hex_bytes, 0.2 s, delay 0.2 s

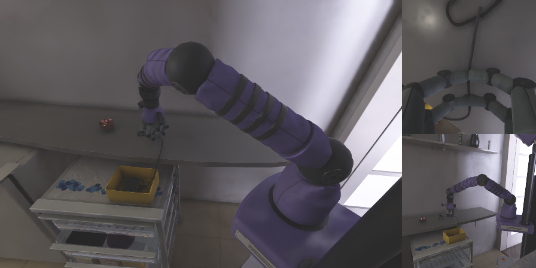R -172 482 644, 0 100 0, 66 0 75, 0, tips 18 -6 131, 18 7 131, -18 5 130, -18 -5 129. Camera 1281, 3 58 81, 100 -5 0

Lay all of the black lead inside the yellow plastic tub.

8006917548007EC371FFF800800800800800800800800800800800800
